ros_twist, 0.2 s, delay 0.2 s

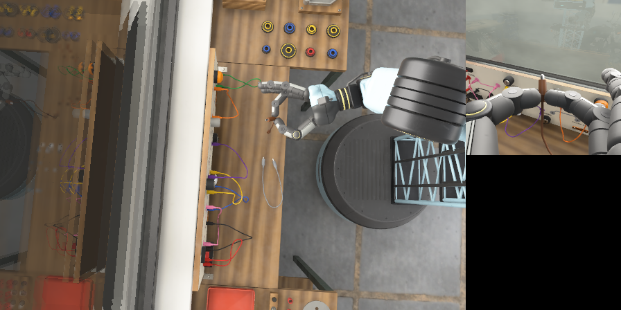R 674 -83 382, 94 25 -22, 26 -97 0, 4, tips 0 -15 158, 30 92 177, 0 12 161, -30 92 177. Base. Camera 792 120 1467, 0 -9 -100, -100 -3 1

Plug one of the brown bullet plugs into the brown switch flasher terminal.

twist: {linear: {x: 0.066, y: -0.076, z: 0.001}, angular: {x: 0.01, y: -0.02, z: -0.37}}
gripper: {position: 0.000}
thumb: {thumb_x: 0.000, thumb_y: 0.020, thumb_z: -0.015}
index: {index_x: 0.000, index_y: 0.000, index_z: 0.000}
middle: {middle_x: 0.000, middle_y: -0.030, middle_z: -0.025}
ring: {ring_x: 0.000, ring_y: 0.000, ring_z: 0.000}
cmd_vel: {linear: {x: 0.000, y: 0.000}, angular: {z: 0.00}}
